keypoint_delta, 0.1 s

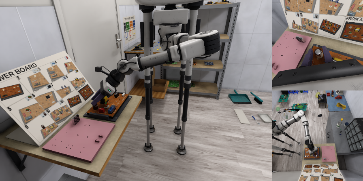R -227 382 635, -73 66 -16, -22 0 98, 32. Base. Camera 437, -3 47 88, 100 6 0

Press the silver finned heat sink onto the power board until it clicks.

R497484501504501496502501496
